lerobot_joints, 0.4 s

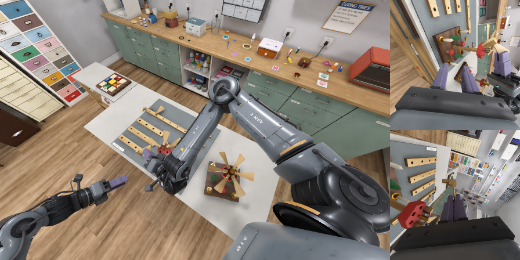R joints 86 21 -120 118 -31 -92 -150, 515 -36 307, 96 5 -27, 21 47 86, 6. L joints 50 44 -55 89 -66 14 -70, 509 118 244, 0 -76 -65, -23 -63 74, 33. Torso joints 590. Base. Camera 209 -47 867, 37 -35 -86, -69 -72 0
{"right_j1.pos": 86.3, "right_j2.pos": 20.6, "right_j3.pos": -119.9, "right_j4.pos": 118.3, "right_j5.pos": -30.6, "right_j6.pos": -92.2, "right_j7.pos": -149.9, "right_grip.pos": 6, "left_j1.pos": 49.6, "left_j2.pos": 44.3, "left_j3.pos": -54.7, "left_j4.pos": 89.1, "left_j5.pos": -65.8, "left_j6.pos": 13.8, "left_j7.pos": -69.9, "left_grip.pos": 35, "t1.pos": 589.7, "forward.pos": 0.0, "left.pos": 0.0, "turn_left.pos": 0.0}

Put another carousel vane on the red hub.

{"right_j1.pos": 89.9, "right_j2.pos": 5.9, "right_j3.pos": -131.2, "right_j4.pos": 110.3, "right_j5.pos": -37.7, "right_j6.pos": -87.8, "right_j7.pos": -143.4, "right_grip.pos": 0, "left_j1.pos": 55.3, "left_j2.pos": 40.0, "left_j3.pos": -59.2, "left_j4.pos": 81.8, "left_j5.pos": -66.5, "left_j6.pos": 14.8, "left_j7.pos": -84.9, "left_grip.pos": 35, "t1.pos": 589.2, "forward.pos": 0.1, "left.pos": 0.1, "turn_left.pos": 0.0}
